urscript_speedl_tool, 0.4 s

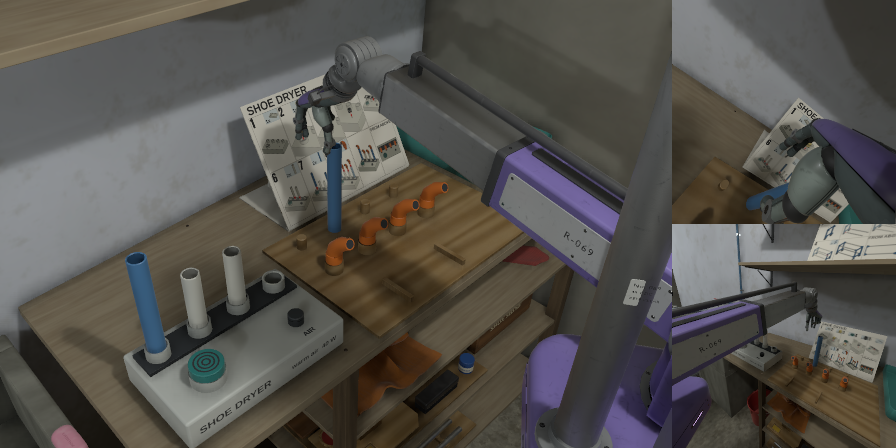R -44 641 1145, 0 100 0, -64 0 77, 64, tips 15 8 122, 24 87 123, 6 87 123, -9 32 78, -18 32 70. Base. Camera 918, 0 60 80, 100 0 0

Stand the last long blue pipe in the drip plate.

speedl(in_tool([-0.142, 0.050, 0.036, 0.00, 0.01, 0.21]), a=5)
rq_move(79)
set_thumb([0.000, 0.000, 0.000])
set_index([0.000, 0.000, 0.000])
set_middle([0.000, 0.000, 0.000])
set_ring([0.000, 0.000, 0.000])
set_little([0.000, 0.000, 0.000])
set_base([0.000, 0.000, 0.000])
